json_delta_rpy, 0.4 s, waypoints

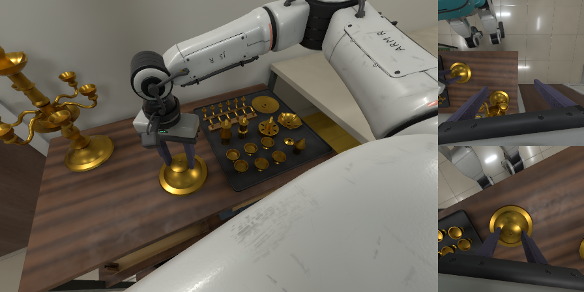R 420 -91 64, 0 -1 -100, 66 75 -1, 57. L 450 260 324, 0 0 -100, 0 100 0, 128. Base. Head -32 52. Camera 134 -40 476, 53 -33 -78, -53 -85 0

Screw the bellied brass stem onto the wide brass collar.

{"right": {"position": {"x": 0.0, "y": -1.1, "z": 5.5}, "rotation": {"roll": 0.0, "pitch": 0.0, "yaw": -0.3}, "grip": 0.55}, "left": {"position": {"x": 0.1, "y": 0.0, "z": -0.1}}, "head": {"pan": 0.1, "tilt": 0.0}}
